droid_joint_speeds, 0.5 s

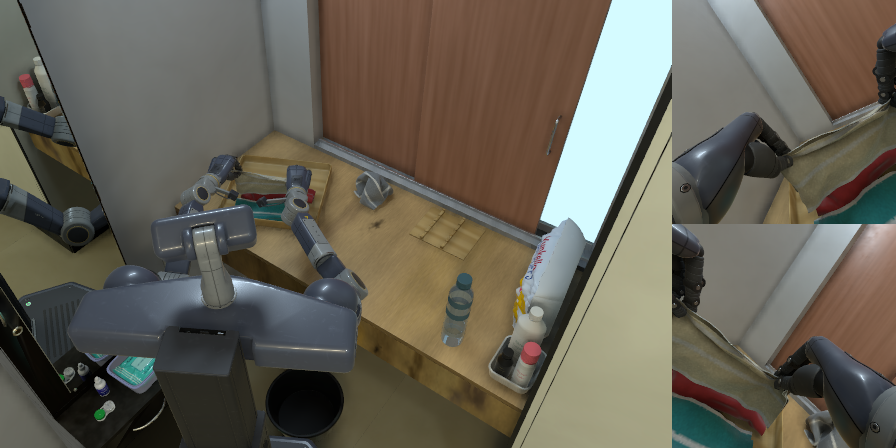R joints -1 54 -44 49 -28 -30 67, 787 -14 945, 67 10 -73, 74 3 68, 0, tips 15 41 126, 22 52 126, 4 53 126, -12 45 120, -27 49 110. L joints 8 50 -10 49 47 -25 -35, 804 171 956, 64 -22 -74, -73 13 -67, 0, tips 13 -40 125, 16 -54 126, 4 -53 126, -13 -48 122, -27 -49 110. Torso joints 553. Base. Camera -648 -304 2235, 69 8 -72, 9 -100 -1

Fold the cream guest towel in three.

[-0.16, 0.13, 0.12, -0.47, -0.53, 0.24, 0.51, 1.00, 0.000, 0.000, 0.000, 0.000, 0.000, 0.000, 0.000, 0.000, 0.000, 0.000, 0.000, 0.000, 0.000, 0.000, 0.000, -0.05, 0.25, -0.02, -0.51, 0.65, 0.19, -0.65, 1.00, 0.000, 0.000, 0.000, 0.000, 0.000, 0.000, 0.000, 0.000, 0.000, 0.000, 0.000, 0.000, 0.000, 0.000, 0.000, 0.000, 0.000, 0.000, 0.000]
